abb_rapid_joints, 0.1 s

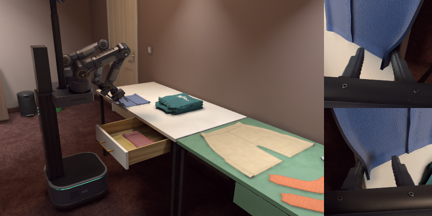R joints 1 66 4 129 -158 57 62, 431 -132 816, 62 1 -79, 79 1 62, 44. L joints -20 73 -8 128 24 -62 -97, 429 102 816, 69 1 -72, -72 -1 -69, 44. Torso joints 591. Base. Camera -423 -1982 1491, 52 78 -33, 84 -55 2
T_ROB_R: MoveAbsJ [1.4,66.0,4.1,128.5,-158.2,57.1,62.2], vmax, fine, tool0;
T_ROB_R: g_MoveTo 43.8;
T_ROB_L: MoveAbsJ [-20.0,72.8,-8.2,127.7,24.2,-61.5,-96.9], vmax, fine, tool0;
T_ROB_L: g_MoveTo 44.0;
Set_torso [591.1];
Set_base [0.0,0.0,0.0];

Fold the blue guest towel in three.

T_ROB_R: MoveAbsJ [1.5,66.4,4.1,128.8,-158.5,57.7,62.4], vmax, fine, tool0;
T_ROB_R: g_MoveTo 26.8;
T_ROB_L: MoveAbsJ [-20.0,73.5,-8.2,127.8,24.2,-62.2,-96.5], vmax, fine, tool0;
T_ROB_L: g_MoveTo 27.0;
